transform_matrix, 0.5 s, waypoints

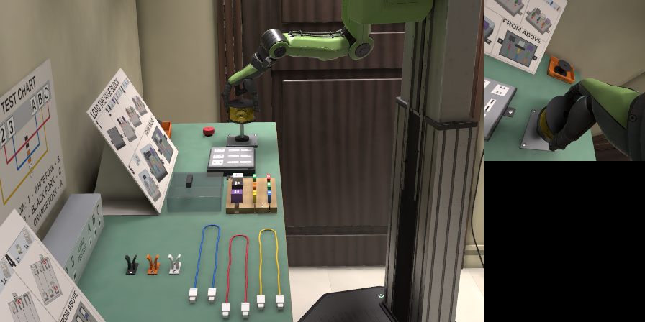R 362 -309 917, -1 0 -100, 86 -51 -1, 72, tips 15 -2 125, 24 85 126, 6 84 125, -10 43 56. Base. Camera 768 1626 1527, -19 -91 -37, -98 21 -2
matrix: 0.512 0.859 -0.010 0.362 0.859 -0.512 -0.005 -0.309 -0.009 -0.006 -1.000 0.917; gripper: 0.072; thumb: 0.015 -0.002 0.125; index: 0.024 0.085 0.126; middle: 0.006 0.084 0.125; ring: -0.010 0.043 0.056
base: 0.000 0.000 0.000

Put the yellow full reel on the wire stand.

matrix: 0.490 0.872 -0.005 0.363 0.872 -0.490 0.001 -0.309 -0.002 -0.005 -1.000 0.906; gripper: 0.057; thumb: 0.016 0.013 0.127; index: 0.023 0.077 0.125; middle: 0.006 0.074 0.124
